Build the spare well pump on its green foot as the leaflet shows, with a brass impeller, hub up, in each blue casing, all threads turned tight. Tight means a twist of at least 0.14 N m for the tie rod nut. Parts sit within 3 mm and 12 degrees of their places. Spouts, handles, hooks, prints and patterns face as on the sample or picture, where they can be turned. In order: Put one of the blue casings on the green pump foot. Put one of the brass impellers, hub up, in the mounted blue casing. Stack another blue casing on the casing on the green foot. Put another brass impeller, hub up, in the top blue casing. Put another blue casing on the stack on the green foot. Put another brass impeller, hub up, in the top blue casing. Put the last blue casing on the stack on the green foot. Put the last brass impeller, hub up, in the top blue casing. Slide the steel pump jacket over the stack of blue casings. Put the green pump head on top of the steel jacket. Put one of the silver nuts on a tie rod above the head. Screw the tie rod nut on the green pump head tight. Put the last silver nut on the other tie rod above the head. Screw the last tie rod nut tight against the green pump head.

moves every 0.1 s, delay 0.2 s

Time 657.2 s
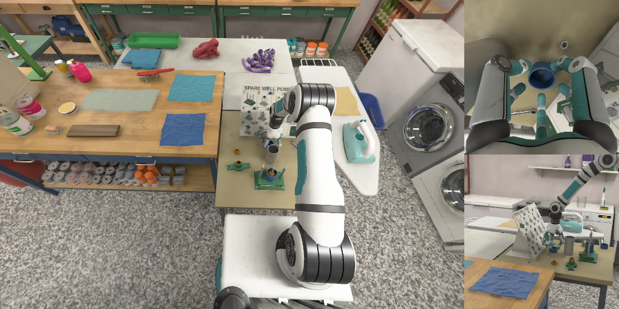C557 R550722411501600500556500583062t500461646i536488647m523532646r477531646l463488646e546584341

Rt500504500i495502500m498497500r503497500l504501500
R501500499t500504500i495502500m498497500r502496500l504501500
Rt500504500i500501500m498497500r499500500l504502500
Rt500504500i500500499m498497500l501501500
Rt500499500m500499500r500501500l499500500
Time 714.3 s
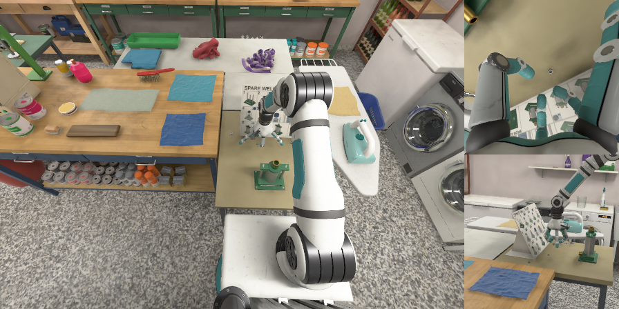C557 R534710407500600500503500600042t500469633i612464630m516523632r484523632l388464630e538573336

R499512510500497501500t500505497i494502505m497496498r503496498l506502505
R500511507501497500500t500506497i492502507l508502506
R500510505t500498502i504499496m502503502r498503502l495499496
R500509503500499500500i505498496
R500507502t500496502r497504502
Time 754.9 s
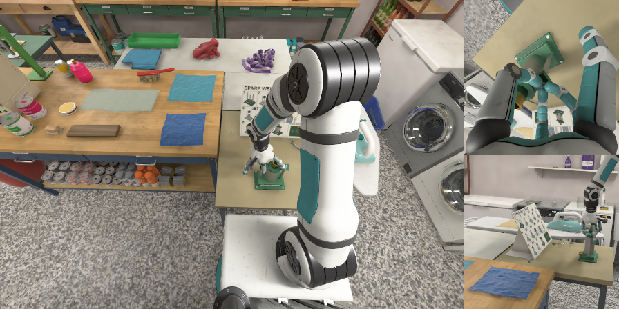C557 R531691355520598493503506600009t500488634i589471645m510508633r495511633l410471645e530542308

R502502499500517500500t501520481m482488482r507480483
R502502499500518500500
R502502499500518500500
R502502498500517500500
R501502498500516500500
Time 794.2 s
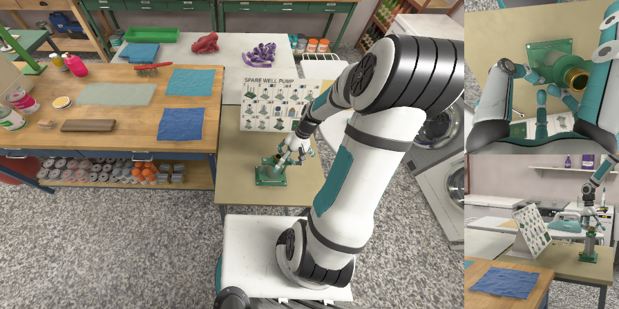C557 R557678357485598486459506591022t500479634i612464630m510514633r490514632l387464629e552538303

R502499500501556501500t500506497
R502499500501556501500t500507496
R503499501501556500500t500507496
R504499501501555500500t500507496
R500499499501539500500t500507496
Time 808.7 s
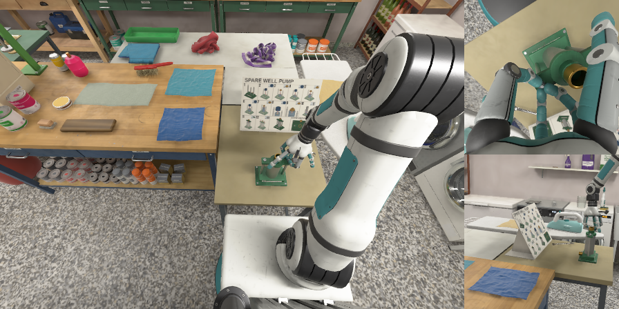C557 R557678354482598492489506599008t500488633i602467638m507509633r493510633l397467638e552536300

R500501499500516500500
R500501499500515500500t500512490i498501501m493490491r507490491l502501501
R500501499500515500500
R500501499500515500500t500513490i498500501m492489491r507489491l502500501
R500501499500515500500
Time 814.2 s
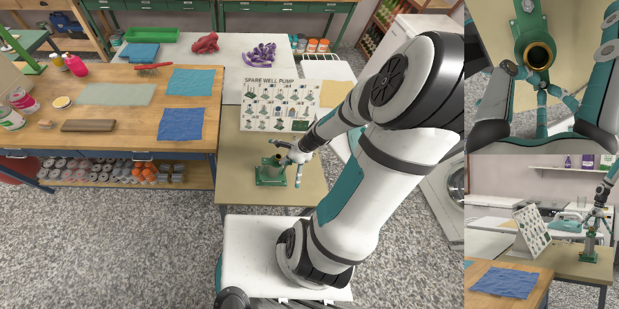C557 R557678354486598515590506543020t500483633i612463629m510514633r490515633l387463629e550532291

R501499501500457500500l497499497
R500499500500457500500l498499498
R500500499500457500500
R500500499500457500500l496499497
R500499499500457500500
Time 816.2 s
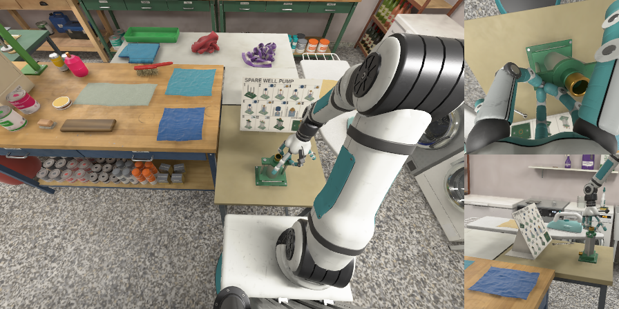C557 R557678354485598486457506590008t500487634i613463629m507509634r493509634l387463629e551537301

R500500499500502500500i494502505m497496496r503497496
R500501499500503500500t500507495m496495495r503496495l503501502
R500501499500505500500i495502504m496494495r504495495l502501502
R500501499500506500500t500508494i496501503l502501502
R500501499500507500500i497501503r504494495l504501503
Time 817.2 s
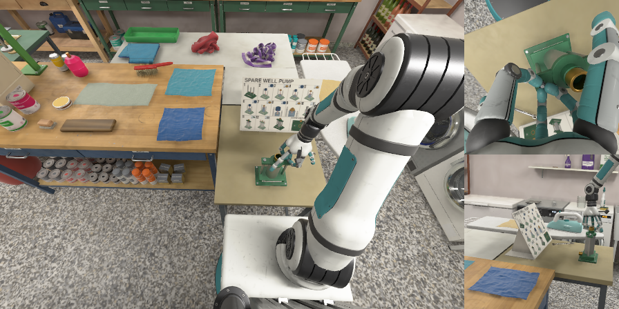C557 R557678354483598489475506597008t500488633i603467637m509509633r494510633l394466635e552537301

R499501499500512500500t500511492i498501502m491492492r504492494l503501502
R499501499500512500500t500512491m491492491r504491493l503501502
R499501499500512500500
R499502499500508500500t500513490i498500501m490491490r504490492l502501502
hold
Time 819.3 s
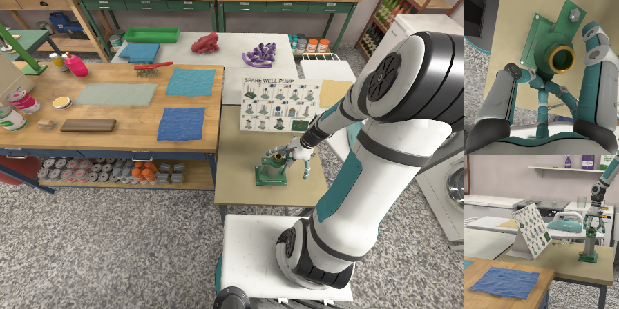C557 R557678354480598506555506583009t500489633i593470643m511507634r495512633l407470643e552534295

Rt501519483i497501501m480489481r507480484l503501502
R501501500t501519483i498501501
Rt501519483i498500500
R501500500500500500500t502519483m479489480r506479483
Rt502519483
Rt502519483
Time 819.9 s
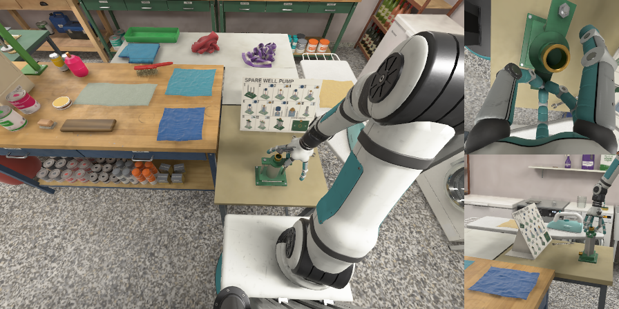C557 R557678354481598509565505576009t500489633i590471645m511507634r495513633l410471645e552533293

Rt502519483m479490480
R501499499500500500500t502519483
Rt502519483m478490480
Rt502519482m478490479
Rt502519482r506478482
R501499499500500500500t502519483
Rt502519483m477490479
Rt502519483m477491479
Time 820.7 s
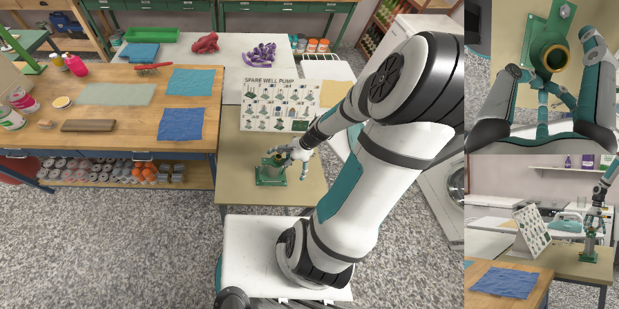C557 R557678354481598508564505577009t500489633i589471645m510507634r494513633l411471645e552533293

Rt502519483r506478482
Rt502519483
Rt501511491m488492488r505487491
Rt500501499m499499499r501498499
Rt500499500m500501500r500501500
Rm501501500r499501500
Rt500499500m501502500
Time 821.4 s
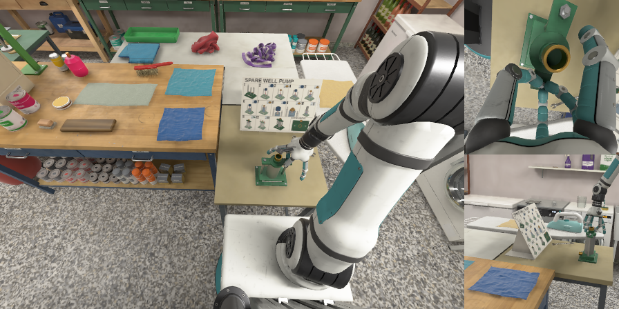C557 R557678354482598508563505577009t500489634i589471645m510507634r494512634l411471645e552533293

Rt500498500r498502500
Rt500495500i504499498m502505500r497503500l496499498
Rt500494499i514496492m501506499r496503499l487496492
Rt500496499i515496492m500505499r497501499l482494489
Ri516495489r498499499l485495490
Ri511496492m499501500l489496492
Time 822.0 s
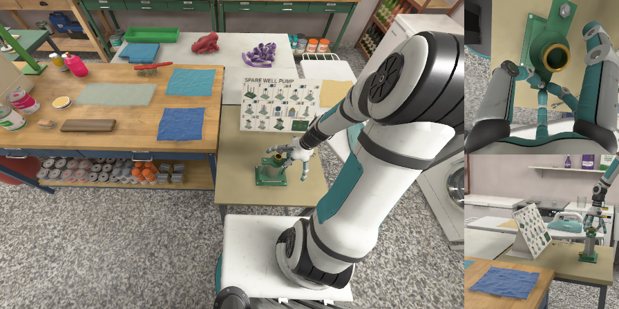C557 R557678354482598508564505577019t500483633i597468640m512513633r491516633l403469641e552533293

Ri508497494r500499500
Ri505499496
Ri502500498l497499497
Ri501500499
R500500499500494500500i502499498
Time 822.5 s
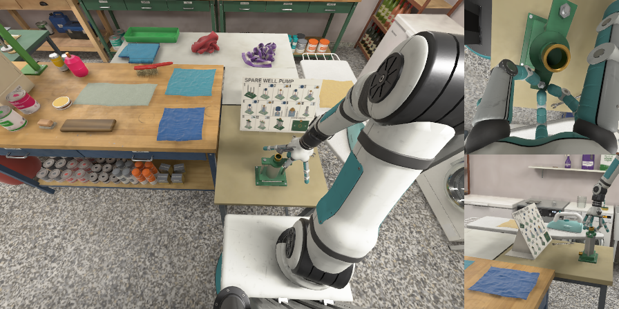C557 R557678354482598508564505577020t500482633i612464630m511514633r489515632l389464631e552533293

R501500500500478500500i503499497
R501500500500465500500
R501500500499461500500
R500499500499461500500
R500499500500461500500
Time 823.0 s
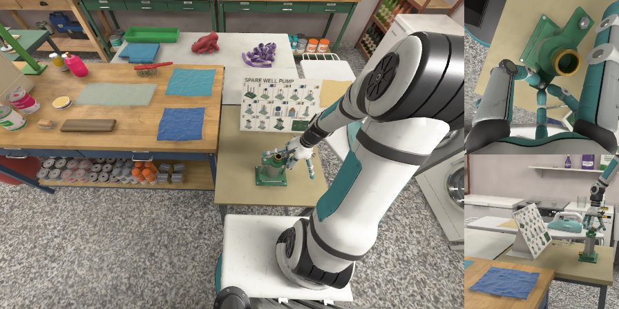C557 R557678354480598501533505594020t500482633i612464630m511514633r490514632l387463629e552534295

R500500499500461500500
R500500499500461500500
R500499499500469500500
R501499499500484500500
R501499499
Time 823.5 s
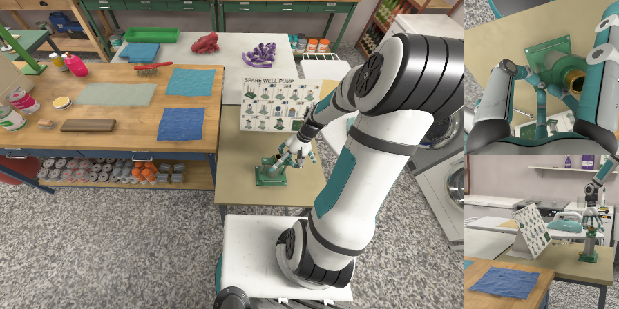C557 R557679354483598488468506595020t500482633i611464631m511514633r490514632l387463629e552537301

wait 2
Rt500503500i501499498m498497499r502498500
R500499499500501500500t500505500m496496499r503496500
Rt500505500m497496500
R501499499500502500500t500505500m497496500r503496500
Rt500505500m497496500r503496500
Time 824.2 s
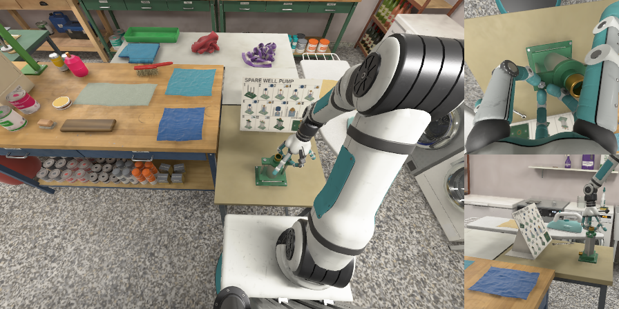C557 R557678354485598486456506589015t500485633i610464632m509512632r491513633l387463629e552537301

Rt500501500m497496500r503496500
R500500499500501500500t500504497m497497497r502497497l501500501
Rt500512489i502500499m493491490r506491490l505501504
R501501498500502500500t500519482i499501501m490487484r510487484l506502505
R501501499500503500500t500520481i496502504m488485483r511485484l506502505
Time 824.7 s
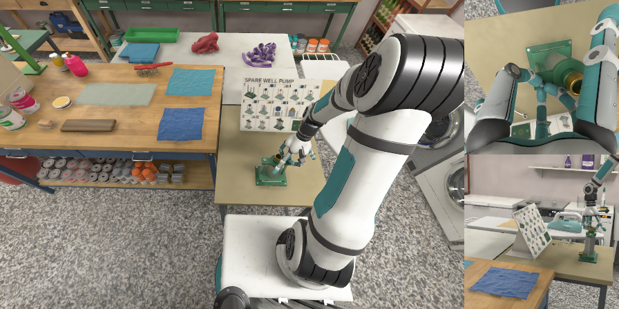C557 R557678354485598486458506590008t500488634i608464633m507509634r493509634l387463629e552537301

R500501499500504500500i494502505r511485484l506502505
R500501499500504500500i494502505l506502505
R500501499501505500500i495501504l506502504
R500501499501507500500l506502504
R500501499500509500500l506502504
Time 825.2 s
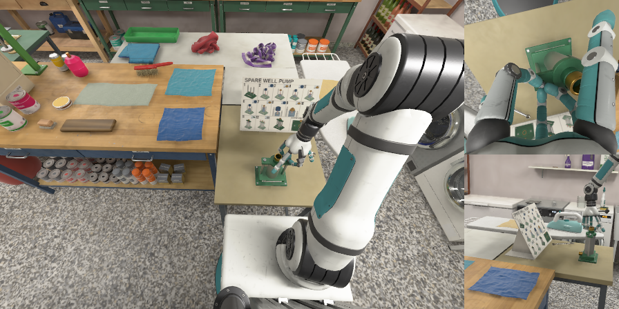C557 R557678354484598487462506592008t500488633i603467637m508510633r493510633l396466637e552537301

R500502499500510500500m487485482l507502504
R500502499500511500500i499501501r509484484l506502504
R500502499500512500500
R500502499500512500500l503501502
R499502499500512500500r508484485l501501500
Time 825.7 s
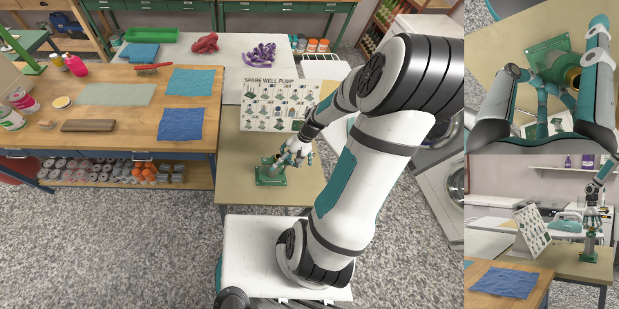C557 R557678354483598490477506597009t500488633i600467640m509509634r495511633l406469643e552537300

R499502499500513500500
R499502499500512500500
R499502499500508500500m484486482r507484486l502501501
hold
hold
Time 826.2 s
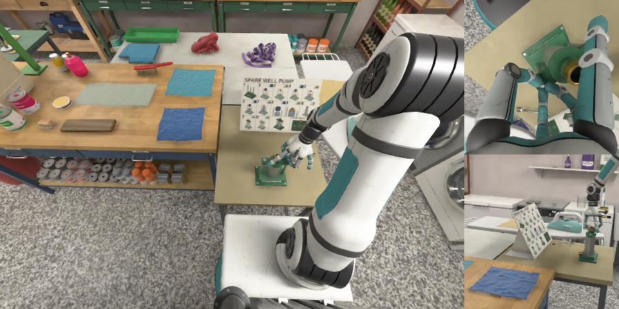C557 R557678354481598494498506600009t500488633i600468640m510508634r496511632l408470644e552536299

R499502499500507500500
R499502499500513500500t501520481m483487481r506483486l501500500
R499502499500516500500
R499502499501517501500
R499502499501517501500t501519481m482488481r504481485
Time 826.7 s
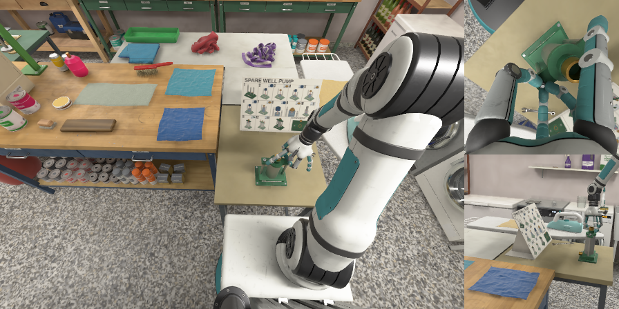C557 R557678354480598495506506600009t500488633i600468640m510508633r496511632l410471645e552536298

R499502500500517500500
R499502500499517500500
R500502500500516500500
R500502499500516500500t501519482r503480485
R500501499500517500500
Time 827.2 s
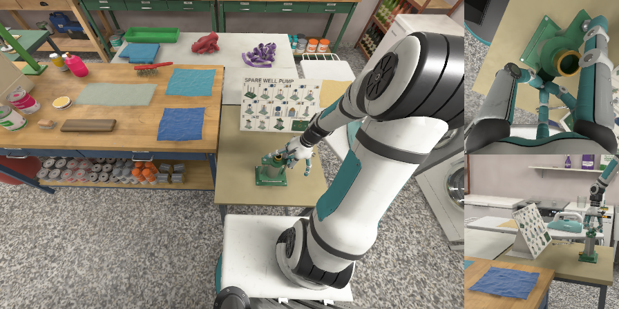C557 R557678354480598502538506592009t500488633i600468640m510507633r496513632l411471645e553535296

R501501499500517500500t501519482r502479485
R501501499500515501500t501519482m482490482
R501501499500510501500t501519482r502478485
Rt502519482m481491482r501477485
Rt502519482
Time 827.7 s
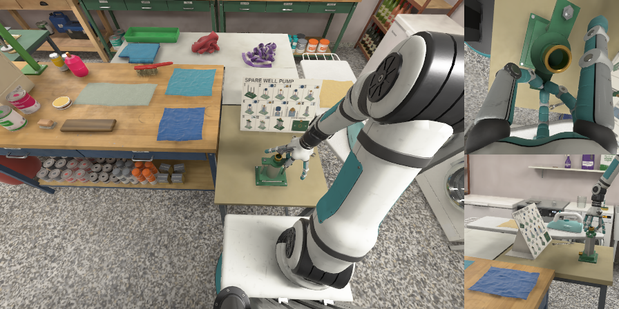C557 R557678355481598507560506580009t500489633i600468640m510507633r497513632l411471645e552533294

Rt502519482
R501499499500500500500t502519482
Rt502519482r500476485
Rt502519481m481491482r500476484
Rt502519481m481492482
R501499499500500500500t502519481
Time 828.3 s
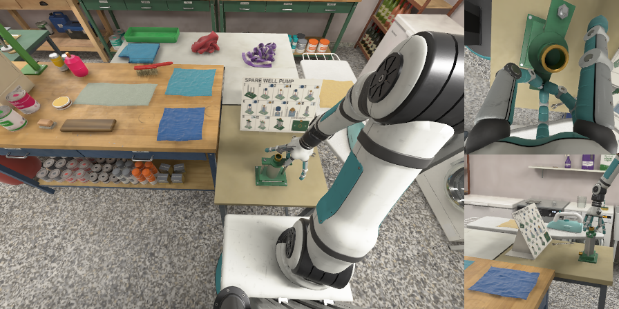C557 R557678355481598508564506577009t500488633i600468640m509507633r496513633l411471645e552533294

Rt502519481
Rt502520481m481492483r501476483
Rt502520481
Rt502519482m483491484
Rt501510492m493495493r502488493
Rt500500499m501500500r501500500
Rt500499500m500501500r500501500
Rm501501500r499501500
Rt500499500m501502500
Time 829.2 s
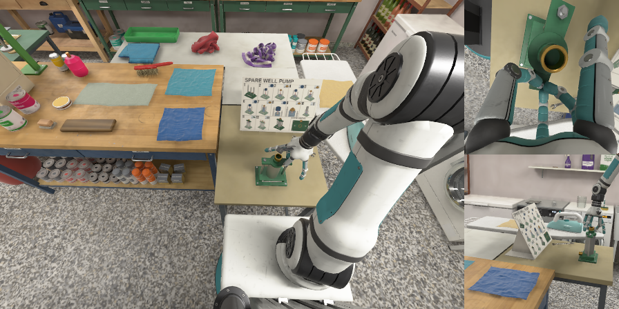C557 R557678355481598508563506577008t500488633i600468640m508507633r495513633l411471645e552533294

Rt500497500i503499498m501504500r497502500l494498497
Rt500495500i506498495m502506500r495503500l486495492
Ri505498496r496501500l484495490
Rt500498499i510497492m501504500l485495490
Ri510497492l490497492
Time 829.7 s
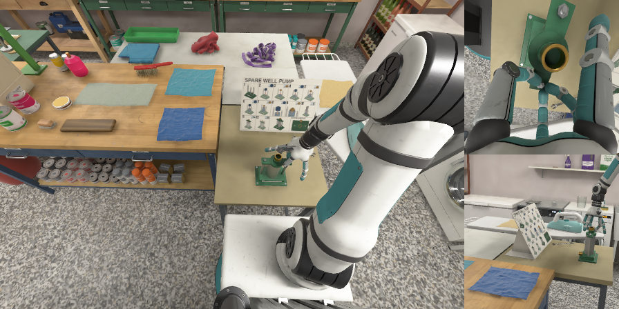C557 R557678355481598508564506577015t500484633i602467639m510510633r492515633l405469642e552533294

Rr499499499l493498494
hold
Ri502499497l498499498
hold
Rt500499500
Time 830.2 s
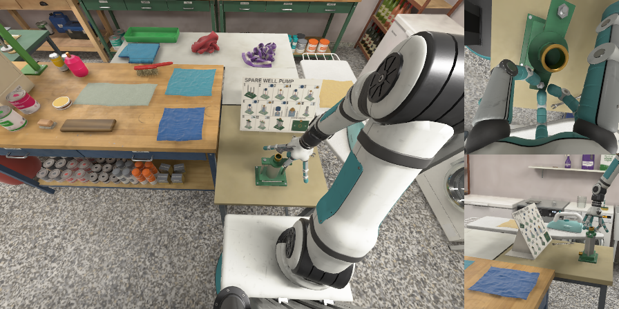C557 R557678355481598508564506577020t500483632i611464631m511514633r490514632l391465633e552533294

R501496498500501500500t500496500i502499499m502503500r498503500l496499496
R501489498t500493500i500500501m504506500r496506500
R501478498500501498500t500490500i501500500m506508500r494508500
R501468499499501496500t500489500i499500500m506509500r493509500
R500462499497500493500t500489505m507510505r493510505
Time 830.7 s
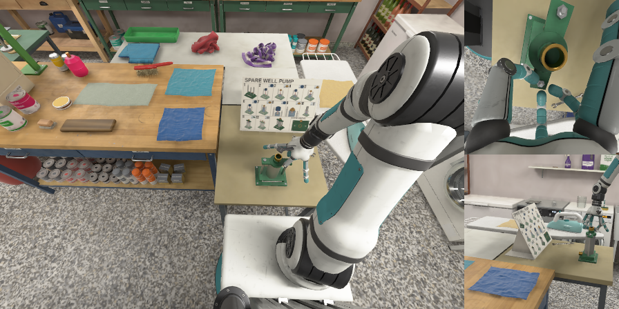C557 R557676354481598508564506576026t500479632i613463629m512517633r488517632l391465633e551533292

R499462500496500491500t500490508i501500499m507510508r493510509
R499466500496500491500t500491510i502499498m507510511r495507509
R500472499497500493500t500494507m505507508r495506508
R501479499497500495500t500497504i503499497r497504505
R500486499498501496500
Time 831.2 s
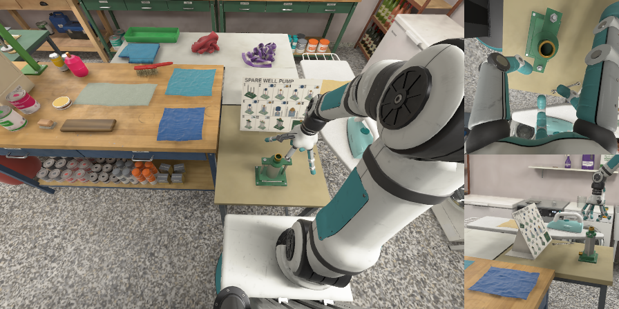C557 R557658354494600503565502576061t500462641i610464631m523531641r477531640l391465633e546528278

R500492499
R501496499499500499500
R501499499t500498501
hold
hold
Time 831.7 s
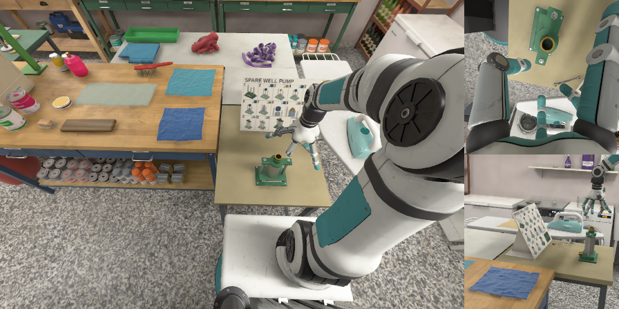C557 R557651354500600500566500575070t500459645i611464631m526535645r474535645l391465633e544527274

hold
hold
hold
hold
hold
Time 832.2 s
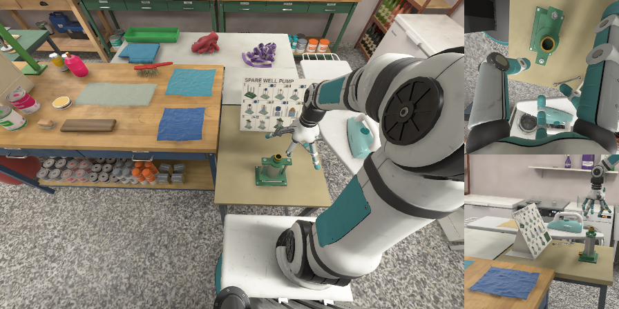C557 R557652354500600500566500575071t500457646i611464631m526535645r474535645l391465633e544527275

hold
hold
hold
hold
hold
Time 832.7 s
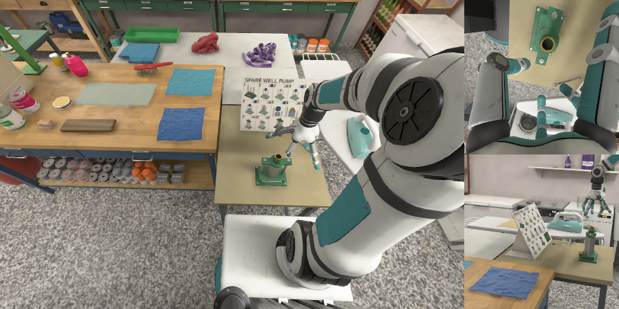C557 R557652354500600500566500575071t500457646i611464631m526535645r474535645l391465633e544527275

done
